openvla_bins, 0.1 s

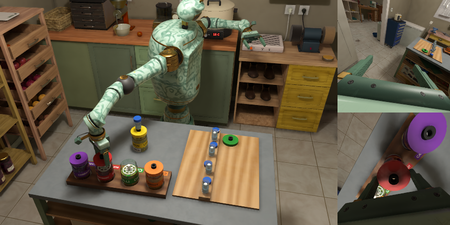R -302 204 1413, 3 81 58, -61 -44 66, 83. L 587 -447 2084, 28 79 -54, -96 19 -23, 110. Base. Camera 1125, -3 -82 -58

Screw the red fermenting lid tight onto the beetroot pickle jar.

128 131 130 127 128 128 168 128 128 128 128 128 128 255 128 128 128
